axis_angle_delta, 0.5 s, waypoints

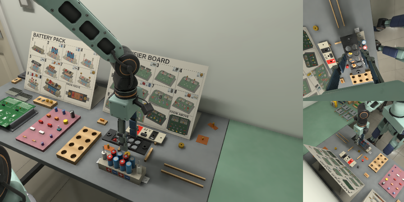R 417 68 127, 0 0 -100, -94 -34 0, 53. Base. Camera 81 -350 675, 58 55 -59, 70 -72 2

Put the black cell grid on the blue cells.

position: -3.6 -1.5 -0.4; rotation: 0.89 0.46 -0.01 1.0; gripper: 4.5
base: -0.1 0.0 0.0
